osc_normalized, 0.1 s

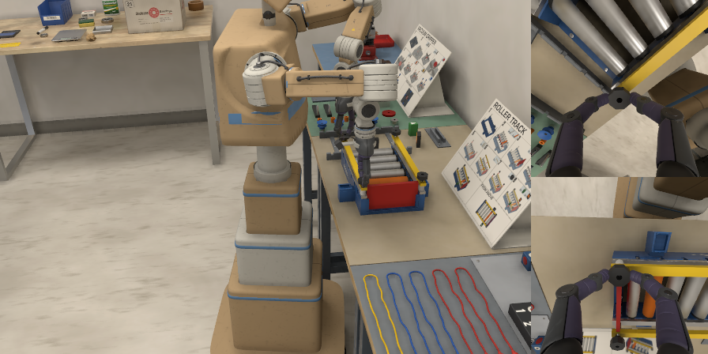R 295 -164 120, 0 0 -100, -15 99 0, 25, tips 0 -21 145, 0 20 146. L 245 138 120, 0 0 -100, -52 -85 0, 25, tips 0 21 145, 0 -20 146. Base. Camera 208 -1647 995, -12 86 -50, 99 11 -5

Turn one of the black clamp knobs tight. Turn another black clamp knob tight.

[-0.001, 0.002, -0.003, 0.004, -0.002, -0.340, 0.84, 0.000, 0.000, 0.000, 0.000, 0.000, 0.000, -0.002, 0.001, 0.000, 0.000, 0.000, -0.336, 0.84, 0.000, 0.000, 0.000, 0.000, 0.000, 0.000, 0.000, 0.000, 0.000]
